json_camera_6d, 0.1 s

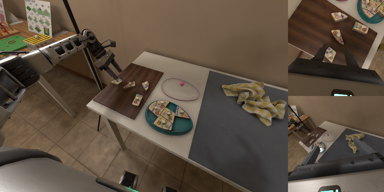R 471 0 119, -25 -37 90, 96 -21 18, 110. L -145 -123 613, 51 63 59, -17 74 -65, 56. Base. Head 17 49. Camera 476, 0 -65 -76
{"right": {"position": [0.471, 0.000, 0.119], "rotation": [-0.121, -0.907, -0.403, 0.962, -0.208, 0.179], "gripper": 0.110}, "left": {"position": [-0.145, -0.123, 0.613], "rotation": [0.841, -0.232, -0.488, -0.170, 0.744, -0.646], "gripper": 0.056}, "base": [0.000, 0.000, 0.000], "head": [0.294, 0.860]}

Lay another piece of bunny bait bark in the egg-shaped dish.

{"right": {"position": [0.471, 0.000, 0.120], "rotation": [-0.121, -0.907, -0.403, 0.962, -0.208, 0.179], "gripper": 0.110}, "left": {"position": [-0.163, -0.125, 0.636], "rotation": [0.840, -0.286, -0.461, -0.101, 0.753, -0.650], "gripper": 0.056}, "base": [0.000, 0.000, 0.000], "head": [0.293, 0.860]}
